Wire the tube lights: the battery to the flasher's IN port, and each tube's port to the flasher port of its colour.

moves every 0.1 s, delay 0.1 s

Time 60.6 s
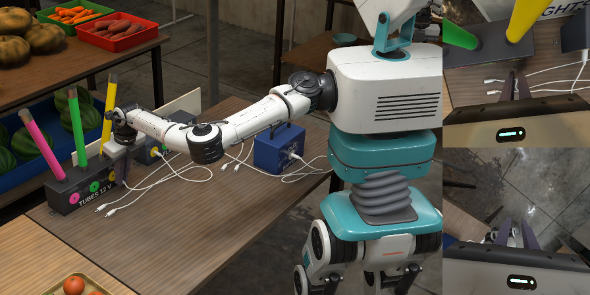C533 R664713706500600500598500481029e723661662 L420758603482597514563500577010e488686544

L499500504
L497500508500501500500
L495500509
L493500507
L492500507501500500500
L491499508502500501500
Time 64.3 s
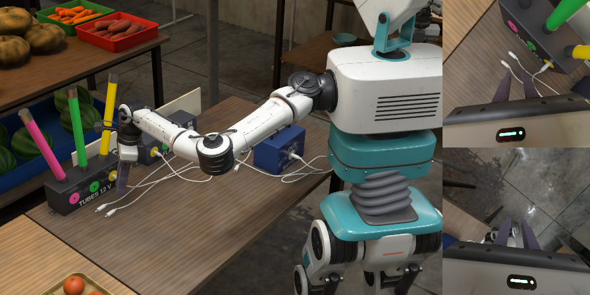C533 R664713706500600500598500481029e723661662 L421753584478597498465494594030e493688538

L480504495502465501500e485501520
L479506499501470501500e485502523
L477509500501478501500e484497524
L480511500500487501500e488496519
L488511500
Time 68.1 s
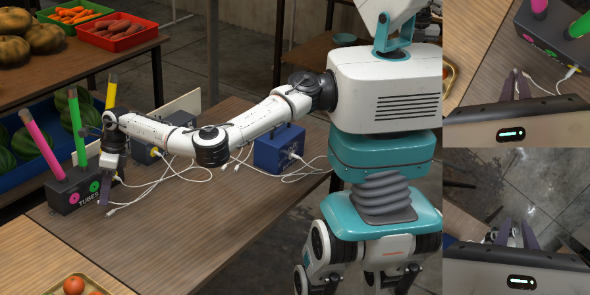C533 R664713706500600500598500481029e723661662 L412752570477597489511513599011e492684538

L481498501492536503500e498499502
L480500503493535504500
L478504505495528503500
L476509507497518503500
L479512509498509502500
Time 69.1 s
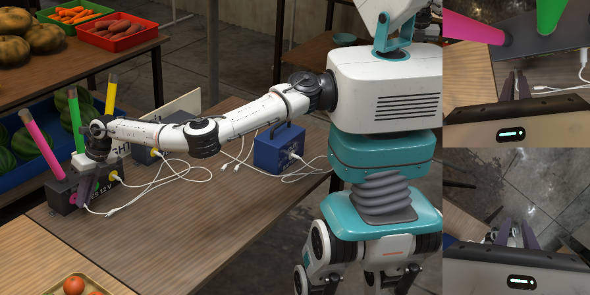C533 R664713706500600500598500481029e723661662 L396757574467594494561526575011e486683546

hold
hold
L498500505
L496500509
L494500509
L493501507500501500500
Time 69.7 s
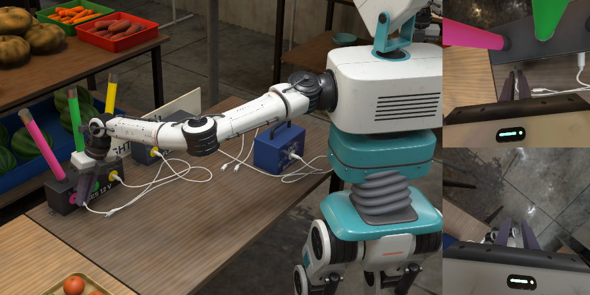C533 R664713706500600500598500481029e723661662 L395757577467594494561526575011e484683549

L492501506
L491500508
L489500509501500501500
L487500511
L487500511502501504500
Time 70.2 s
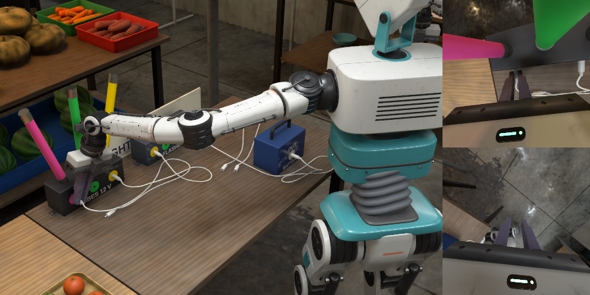C533 R665714706500600500598500481029e723661662 L393758578470595494562525574011e481682555

hold
L494499505502501503500
L498499502501500502500
L500499500
L502499499
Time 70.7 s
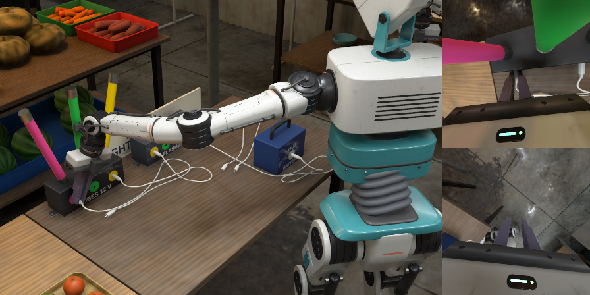C533 R664713706500600500598500481029e723661662 L392758579468595494562526574010e482682553

hold
hold
L502498499500500500516
hold
hold
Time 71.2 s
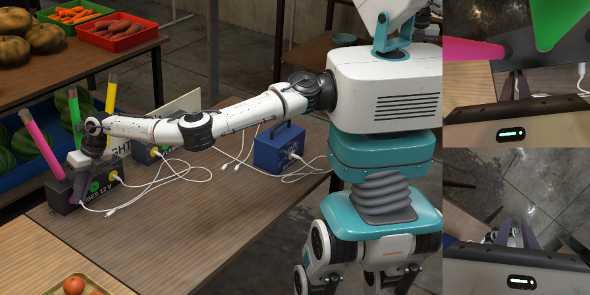C533 R664713706500600500598500481029e723661662 L392758579467594495562526574014e483682552

hold
L501499500
L506491499
L512480498500499500500
L514478497501492499500
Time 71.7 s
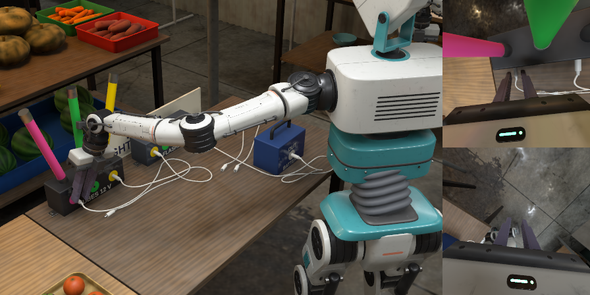C533 R664713706500600500598500481029e723661662 L394754578467594495561526575026e484682550

L514484497502484498500e504500494
L514491497503475497500e501503500
L514495497505468497503
L515497497505465498500
L515498497505463499500
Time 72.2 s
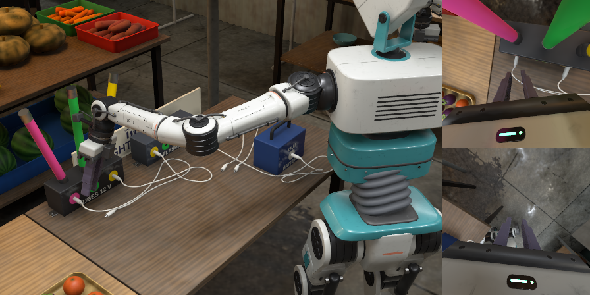C533 R664713706500600500598500481029e723661662 L403747576475596487519518597029e485682547

L515501497506463499500
L514505497506463500500
L513508497506463501500
L511510498506463502500e502508499
L510511498505465502500e503510499
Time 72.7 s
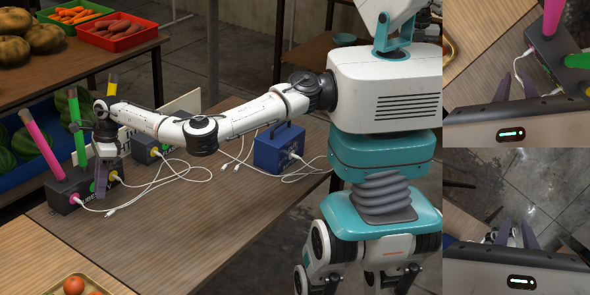C533 R664713706500600500598500481029e723661662 L411750575484597484451507587029e485683547

L508512499504469502500
L507515499503476503500
L506517499503483502500
L503516499502491501500
L501513499
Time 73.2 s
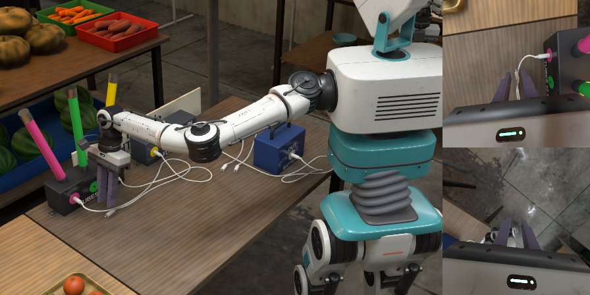C533 R664713706500600500598500481029e723661662 L414758574487598484421500561029e487687547

L500507500500499500500
hold
hold
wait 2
L499500491500501500497
L497500481500501500492
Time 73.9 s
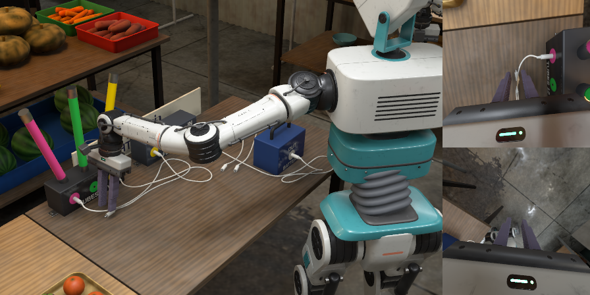C533 R664713706500600500598500481029e723661662 L414760574488598483420500560029e486687547

L496502478
L497504480
L498511488
L499517495
L500516499
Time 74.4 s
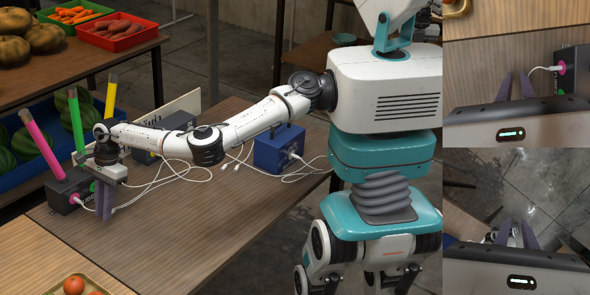C533 R664713706500600500598500481029e723661662 L413764565488598484420500561021e488688544

L499511501
L495506505
L491502510
L493500509
L497500505
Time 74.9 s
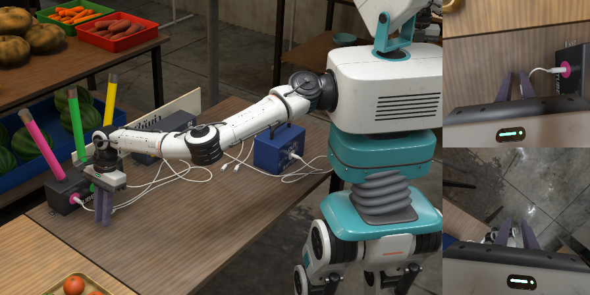C533 R664713706500600500598500481029e723661662 L411768567488598483420500561021e486688548

L503500507
L506501513
L509501515e502505499
L512501518e502504498
L512501516e501501498
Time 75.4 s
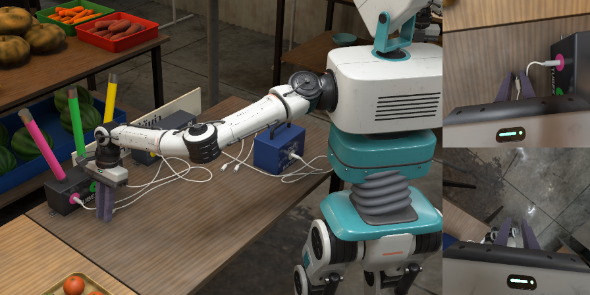C533 R664714706500600500598500481029e723661662 L413768573487598483420500560021e486689548

L510501513e501501499
L506501508
L502502503
hold
L501502501
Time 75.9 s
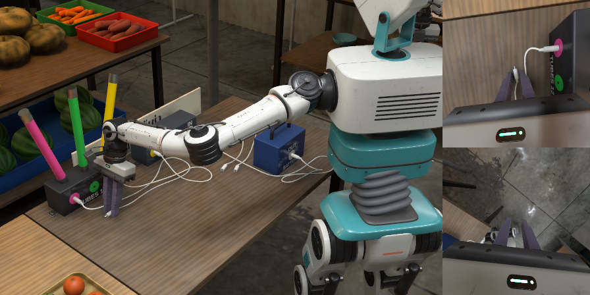C533 R664713706500600500598500481029e723661662 L416768577487598483421500561021e486689548

hold
hold
L501502501500500500479
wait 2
L500502500501500499500
hold
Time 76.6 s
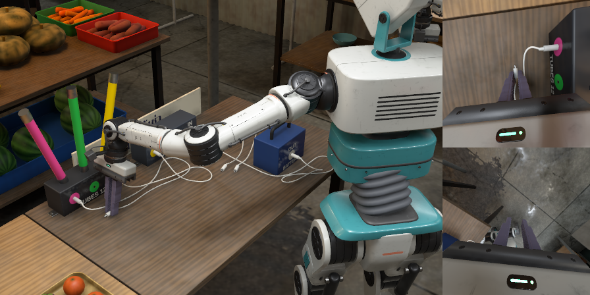C533 R664714706500600500598500481029e723661662 L416768577487598483421500561011e486689548

hold
L501496500
L502484502
L507477510500502500500
L516480521500504500500
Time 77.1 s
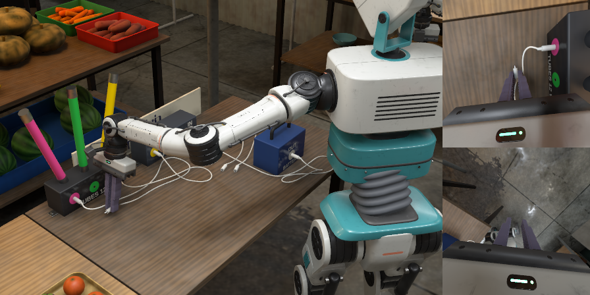C533 R664713706500600500598500481029e723661662 L417762579487598484421500562011e487688547

L523486530499510500500
L527490536499519500500
L530492540500526499500e502501497
L530493541500530499500e501502499
L530493542500531500500
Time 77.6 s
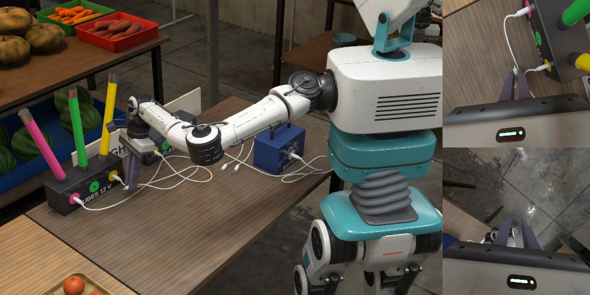C533 R664714706500600500598500481029e723661662 L431756597482598488445500584011e488687545

L530493542500532500500
L529494542501532499500
L529495542501532499500e494497509
L529496542500532500500e492496513
L529496542500531500500e491495515
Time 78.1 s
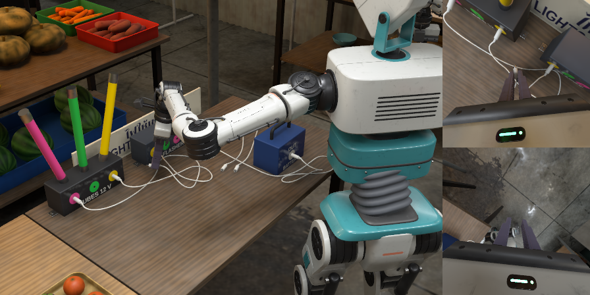C533 R664714706500600500598500481029e723661662 L447753620478597501504500600011e486685548

L528497543500531499500e489493520
L528499544501531500500
L527501544501528500500
L525503543500522500500
L520506540500514499500
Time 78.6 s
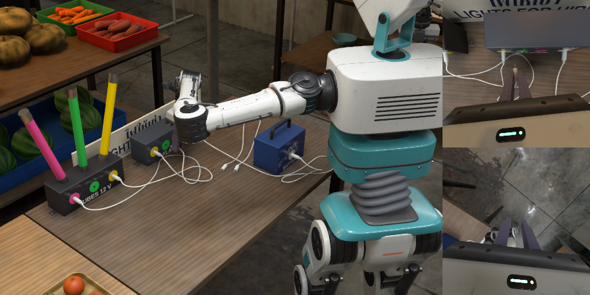C533 R664713706500600500598500481029e723662662 L463753647481597513559501581011e478679563

L514509535501506499500
L507511526
L501510516501500500500
L498507507
L498503502
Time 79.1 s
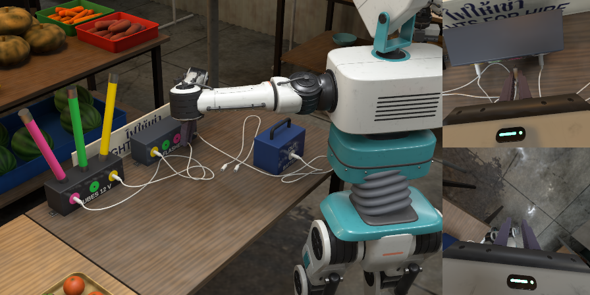C533 R664713706500600500598500481029e723662662 L467758659483597514564500577011e475674576

hold
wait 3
L499500504
L497500508
L495500509
L493500507500501501500
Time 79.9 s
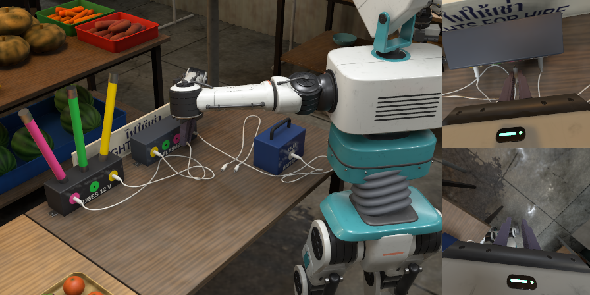C533 R664713706500600500598500481029e723662662 L466758661483597514563500577011e475673578

L492500506
L491500508501500501500
L489500510
L487500511502500502500
L489500510
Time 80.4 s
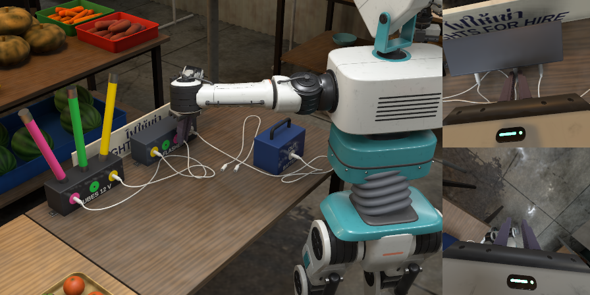C533 R665713706500600500598500481029e723662662 L463758663483598513564501577011e474672583

hold
L494500506503500502500
L498500503502500501500
L500500501
L501500500
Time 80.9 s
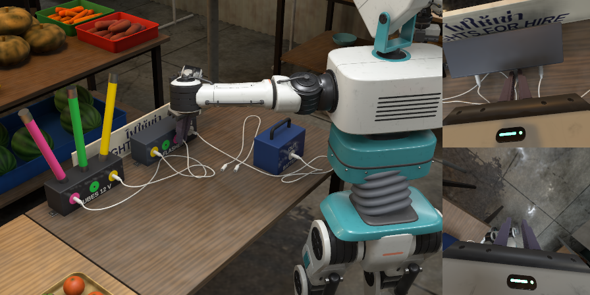C533 R664713706500600500598500481029e723662662 L463758663483598513564501577011e474673582

L502500500
hold
hold
L502500500500500500516
hold
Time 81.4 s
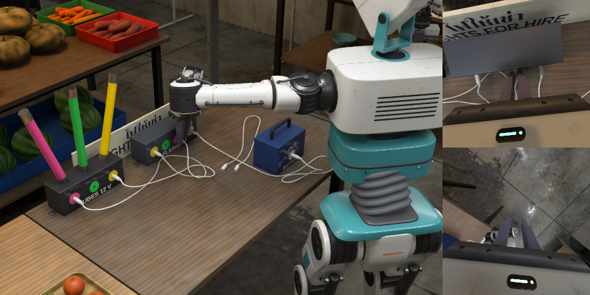C533 R664713706500600500598500481029e723662662 L463758663482597514564501577011e474673581

hold
hold
hold
hold
L502494498
L506483494
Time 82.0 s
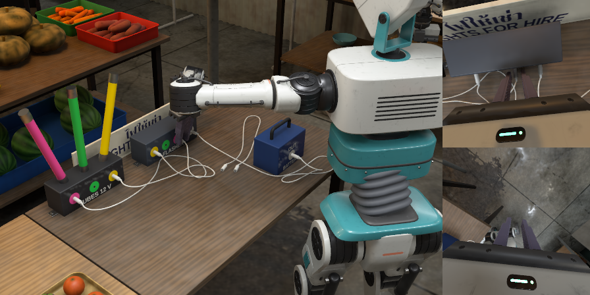C533 R664713706500600500598500481029e723662662 L463758663482597514564500577027e474673581

L509480491500499500500
L512487490500496500500
L515496488499488500500
L517502485499477500500
L520505483498469500500
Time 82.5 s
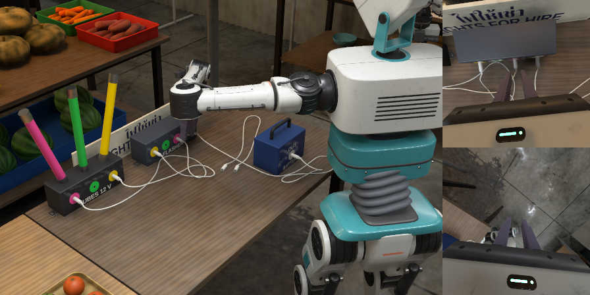C533 R664713706500600500598500481029e723662662 L469751659481597513557501582027e475674576

L521504482498464500500
L521504482498461500503
L522503482497460499500
L522503481497461499500
L522503481498461499500
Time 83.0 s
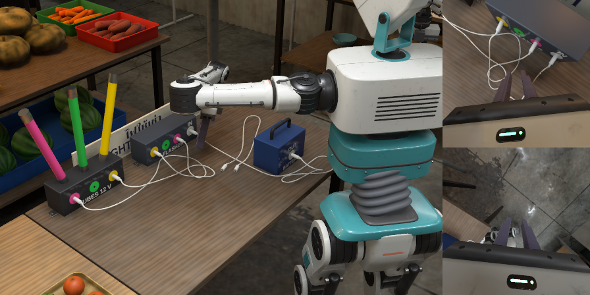C533 R664713706500600500598500481029e723662662 L482753648479597492485505599030e474672583

L522503481499461498500e500497505
L521503482499462498500
L522506482499467498500
L523508481499475499500
L519509484499485499500
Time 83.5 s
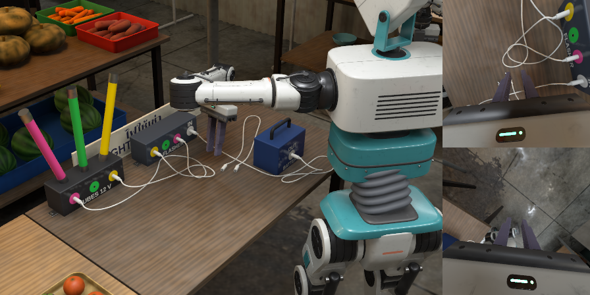C533 R664714706500600500598500481029e723661662 L494756638491598480427508568030e474672583

L512511489
L506509495
L502504498500500500500
hold
hold
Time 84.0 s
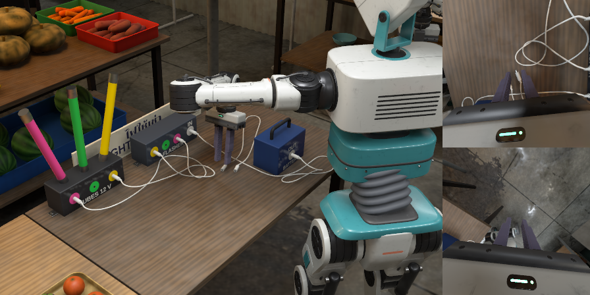C533 R664713706500600500598500481029e723661662 L498760634494597478421509561030e474672582

L500500501
hold
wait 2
L502509505
L505517510500499500500
L504518508
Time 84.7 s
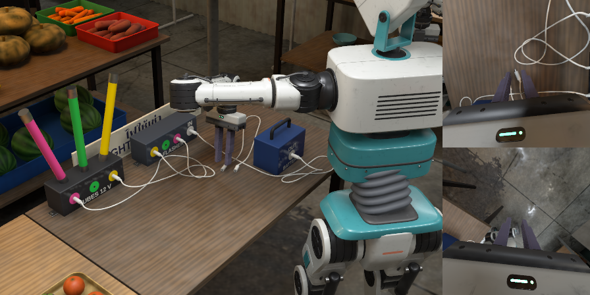C533 R664713706500600500598500481029e723661662 L500763636494597478421509561030e474672586

L501514504
L500508501
L500504500
hold
hold
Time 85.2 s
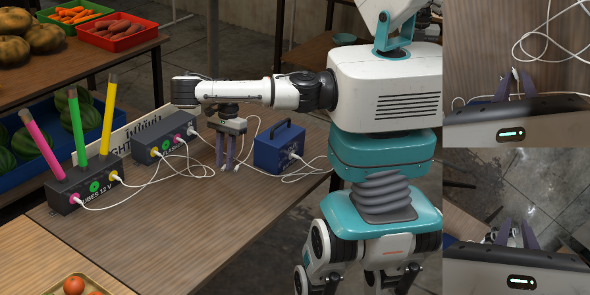C533 R664713706500600500598500481029e723661662 L500767637494597478421508560029e474673589

hold
L500502500500500499471
hold
hold
hold
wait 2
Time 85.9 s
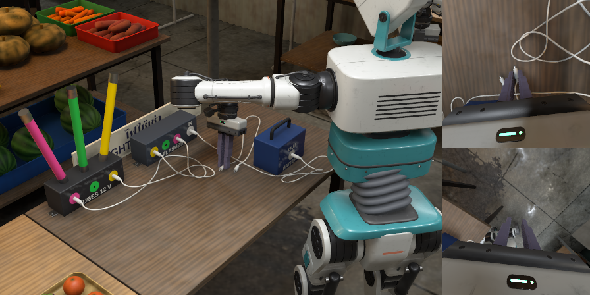C533 R664714706500600500598500481029e723661662 L500767637494597478421508560011e474673589

L501494498
L500483499
L495475501500504500500
L487476503500512501500
L480481505501521501500
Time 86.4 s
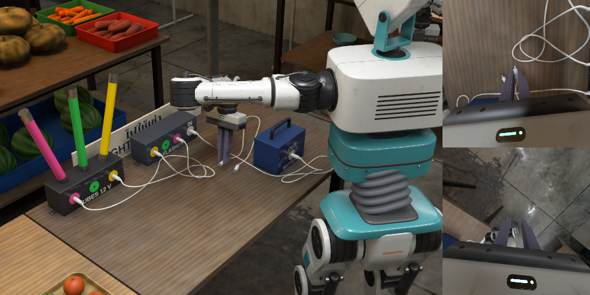C533 R664713706500600500598500481029e723661662 L498760637493598479424509564011e474672585

L476486506501531501500
L474489506501536502500
L474492506501537502500
L474494506502538501500
L474495506502538501500
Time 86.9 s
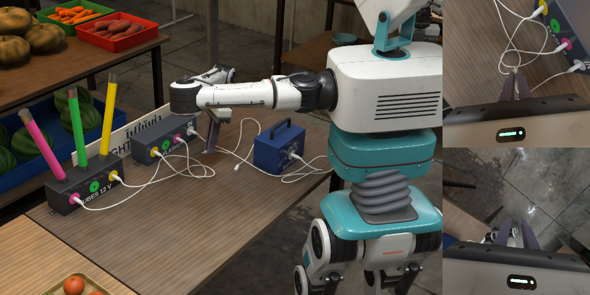C533 R664713706500600500598500481029e723661662 L485753640481598490475505597011e475673576

L473496506502538501500
L473498507502538501500e507507474
L473500507502537500500
L472502508502536500500
L472506508502529500500
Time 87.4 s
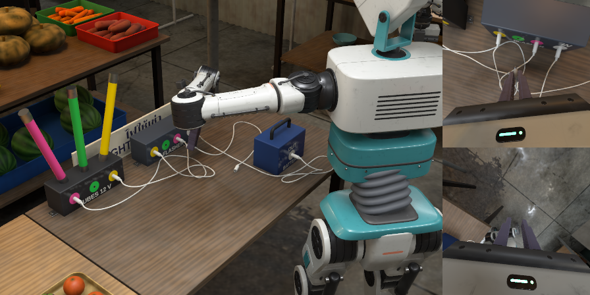C533 R664713706500600500598500481029e723661662 L470752644480598509544501590011e478675563

L471509511501518500500
L476511510500508500500
L485511507
L493508504
hold
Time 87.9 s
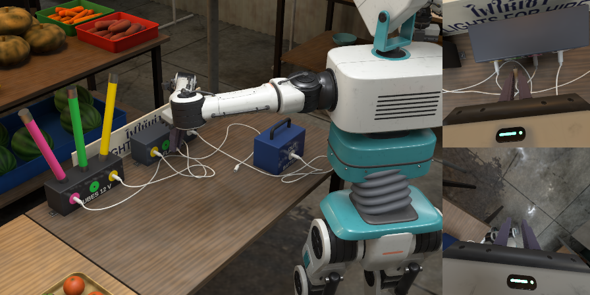C533 R664713706500600500598500481029e723661662 L458757648483598514564500577011e477674566

hold
hold
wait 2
L499500504
L498499508
L496500508
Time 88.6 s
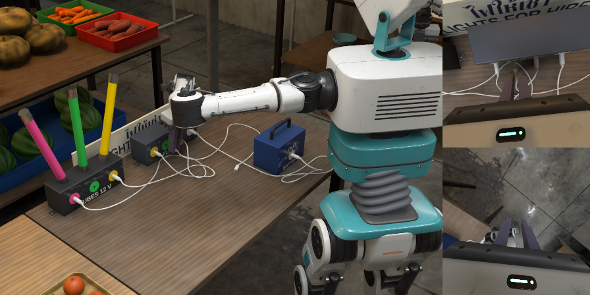C533 R664713706500600500598500481029e723661662 L457757650483597514564500577011e476674568

L494500506
L492500506501500501500
L491500507
L490499509
L488500511502500502500
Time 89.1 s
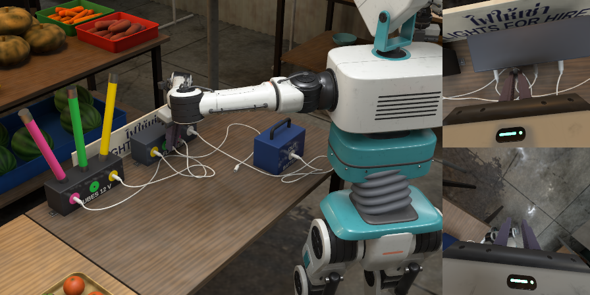C533 R664713706500600500598500481029e723661662 L455758652483598514564500577010e476674571

L487500511
L491500508
L495499505
L499499502502500502500
L501499500
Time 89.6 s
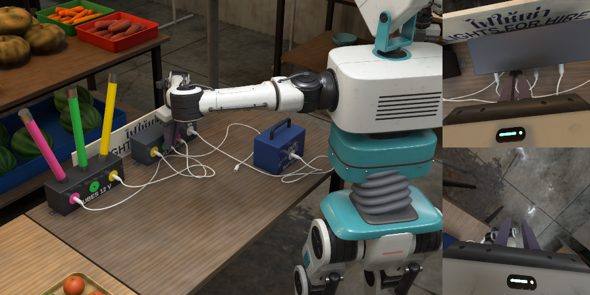C533 R664713706500600500598500481029e723661662 L454758653483598514564500577010e475673572

L503499499
hold
L503498499
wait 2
L502499499500500499516
L501500500
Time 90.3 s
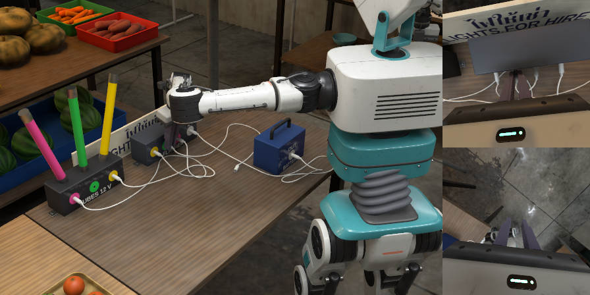C533 R664713706500600500598500481029e723661662 L454758653482597515564500577010e476674571

hold
hold
hold
hold
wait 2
L504488496
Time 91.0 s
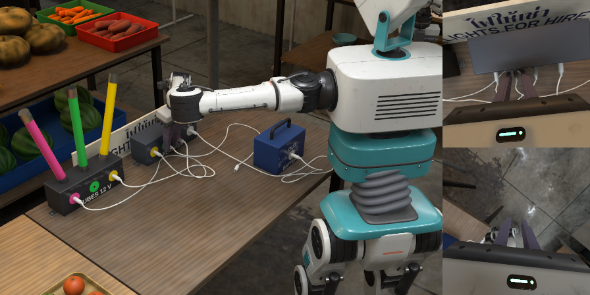C533 R664713706500600500598500481029e723661662 L454758653482597515564500577026e476674571

L509478493500501500500
L515480492500506500500
L519489492499513500500e505506484
L520497492499523500500
L519501493500532500500
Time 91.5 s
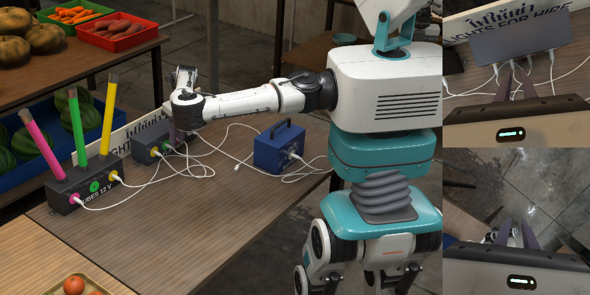C533 R664713706500600500598500481029e723661662 L461750649484597517574500567026e477675564

L517502494500537499500
L515502495499538499500
L514502496499539500500
L514502496500540500500e502503496
L514502495500540500500e501503498
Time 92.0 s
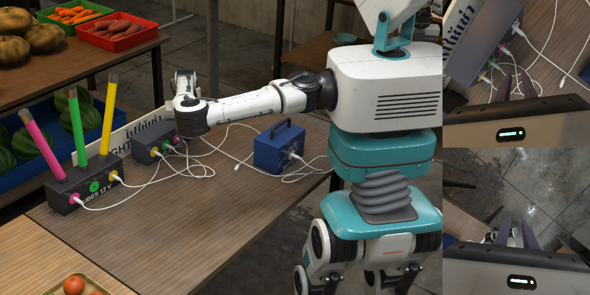C533 R664714706500600500598500481029e723661662 L470751646499598522600500502026e480676558

L514501495500540500500e500503501
L514501495500540500500
L514502496500539500500
L514502495499539500500
L514501495500540500500
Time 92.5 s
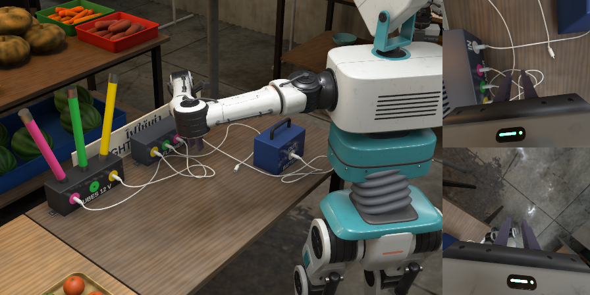C533 R664713706500600500598500481029e723661662 L478752644515598516575500433026e479676559

L514502495500540500500
L514502494500539500503
L514501495500540501500
L513501495500540501500
L513502495500539500500
